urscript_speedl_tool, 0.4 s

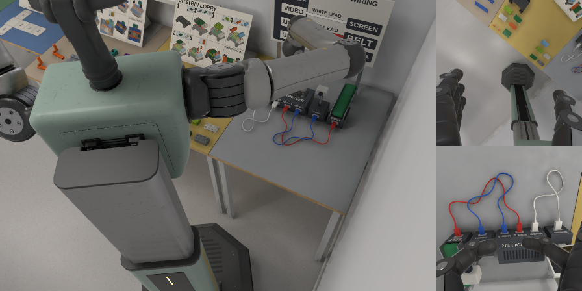R 177 1040 961, 0 100 1, -86 0 50, 31, tips 0 -25 129, 23 101 131, 0 24 131, -23 100 132. L -491 551 994, 0 100 0, 100 0 6, 126, tips 0 76 145, 23 -74 147, 0 -74 147, -23 -74 147. Base. Camera 1938, -8 81 58, 100 10 0

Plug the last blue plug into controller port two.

speedl(in_tool([0.001, 0.003, 0.000, 0.00, 0.00, 0.00]), a=5) # right
rq_move(192) # right
set_thumb([0.000, 0.000, 0.000]) # right
set_index([0.000, 0.000, 0.000]) # right
set_middle([0.000, 0.000, 0.000]) # right
set_ring([0.000, 0.003, -0.003]) # right
speedl(in_tool([0.000, 0.000, 0.000, 0.00, 0.00, 0.00]), a=5) # left
rq_move(0) # left
set_thumb([0.000, 0.000, 0.000]) # left
set_index([0.000, 0.000, 0.000]) # left
set_middle([0.000, 0.000, 0.000]) # left
set_ring([0.000, 0.000, 0.000]) # left
set_base([0.000, 0.000, 0.000])
